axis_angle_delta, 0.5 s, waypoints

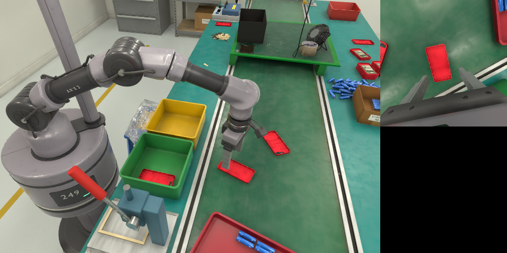R 364 509 76, -1 -2 -100, 44 -90 1, 83. Camera 773 115 736, -64 36 -68, 50 87 -1

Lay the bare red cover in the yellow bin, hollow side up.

position: 0.5 1.2 -1.0; rotation: 0.90 -0.15 -0.40 1.1
